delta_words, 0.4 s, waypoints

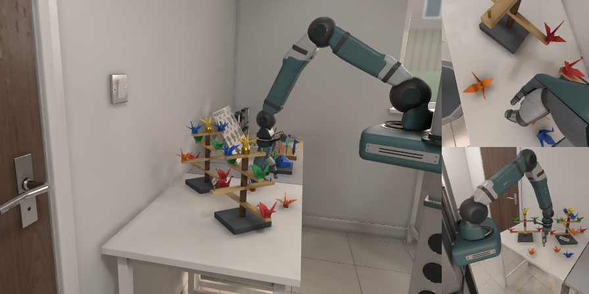R 214 422 1260, 57 80 19, -76 60 -26, 6, tips 15 32 124, 16 62 126, 6 43 74. Base. Camera 506, 1 23 97, 100 -3 0

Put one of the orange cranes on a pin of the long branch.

R left 12 up 4 away 8 ccw 31 open 1t500500500i500499500m500500499 B500500500
